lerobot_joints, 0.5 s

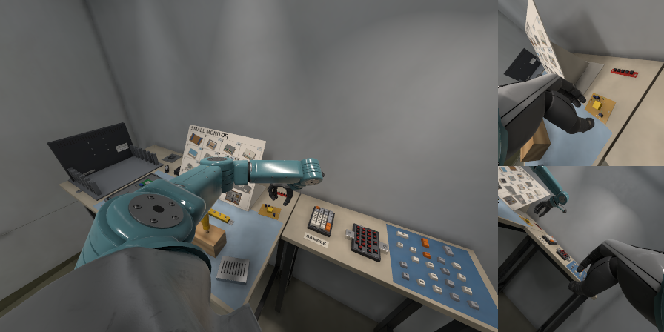R joints 13 71 -51 137 -24 -18 72, 360 -140 124, 40 41 -82, 58 58 57, 13, tips 15 27 125, 16 67 126, 6 44 74. L joints 62 54 -62 86 41 -110 124, 481 473 103, 0 0 -100, 21 -98 0, 36, tips 15 -21 124, 21 -72 125, 4 -72 125. Torso joints 329. Base. Head 60 32. Camera 105 78 599, 42 73 -53, 87 -50 0
{"right_j1.pos": 12.6, "right_j2.pos": 70.9, "right_j3.pos": -50.9, "right_j4.pos": 137.1, "right_j5.pos": -23.7, "right_j6.pos": -17.5, "right_j7.pos": 72.2, "right_grip.pos": 14, "right_thumb_x.pos": 15.1, "right_thumb_y.pos": 26.9, "right_thumb_z.pos": 124.5, "right_index_x.pos": 15.7, "right_index_y.pos": 66.9, "right_index_z.pos": 125.6, "right_middle_x.pos": 6.3, "right_middle_y.pos": 43.8, "right_middle_z.pos": 74.2, "left_j1.pos": 61.5, "left_j2.pos": 54.2, "left_j3.pos": -61.7, "left_j4.pos": 85.7, "left_j5.pos": 41.0, "left_j6.pos": -110.1, "left_j7.pos": 124.2, "left_grip.pos": 37, "left_thumb_x.pos": 14.9, "left_thumb_y.pos": -21.5, "left_thumb_z.pos": 124.1, "left_index_x.pos": 21.0, "left_index_y.pos": -72.5, "left_index_z.pos": 125.5, "left_middle_x.pos": 4.1, "left_middle_y.pos": -72.4, "left_middle_z.pos": 125.3, "t1.pos": 329.3, "forward.pos": 0.0, "left.pos": 0.0, "turn_left.pos": 0.0, "pan.pos": 60.0, "tilt.pos": 32.1}

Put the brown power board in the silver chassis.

{"right_j1.pos": 12.6, "right_j2.pos": 71.0, "right_j3.pos": -50.9, "right_j4.pos": 137.3, "right_j5.pos": -23.6, "right_j6.pos": -17.6, "right_j7.pos": 72.2, "right_grip.pos": 14, "right_thumb_x.pos": 15.2, "right_thumb_y.pos": 27.0, "right_thumb_z.pos": 124.5, "right_index_x.pos": 15.6, "right_index_y.pos": 66.7, "right_index_z.pos": 125.6, "right_middle_x.pos": 6.3, "right_middle_y.pos": 43.9, "right_middle_z.pos": 74.3, "left_j1.pos": 61.4, "left_j2.pos": 46.4, "left_j3.pos": -61.0, "left_j4.pos": 56.9, "left_j5.pos": 42.7, "left_j6.pos": -105.4, "left_j7.pos": 133.5, "left_grip.pos": 38, "left_thumb_x.pos": 15.0, "left_thumb_y.pos": -21.3, "left_thumb_z.pos": 124.1, "left_index_x.pos": 21.0, "left_index_y.pos": -71.9, "left_index_z.pos": 124.8, "left_middle_x.pos": 4.1, "left_middle_y.pos": -71.9, "left_middle_z.pos": 125.4, "t1.pos": 328.6, "forward.pos": -0.1, "left.pos": 0.2, "turn_left.pos": 0.0, "pan.pos": 60.0, "tilt.pos": 32.1}
